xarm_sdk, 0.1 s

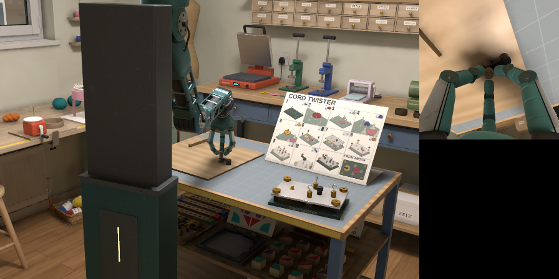R 569 17 57, 0 -1 -100, -95 -31 0, 20, tips 0 -17 152, 16 9 153, -16 9 152. Base. Camera -1104 -643 651, 88 37 -29, 40 -92 2
arm.set_servo_cartesian([568.7, 16.6, 56.9, 179.9, -0.3, -71.7])
arm.set_gripper_position(114)
arm.move_thumb(0.0, -17.3, 152.3)
arm.move_index(16.0, 9.2, 152.6)
arm.move_middle(-16.4, 9.5, 152.4)
base.move(0.0, 0.0, 0.0)

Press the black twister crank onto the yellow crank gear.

arm.set_servo_cartesian([568.7, 16.5, 46.8, 180.0, -0.4, -71.7])
arm.set_gripper_position(63)
arm.move_thumb(0.0, -12.3, 152.3)
arm.move_index(11.0, 6.2, 152.6)
arm.move_middle(-12.4, 7.5, 152.4)
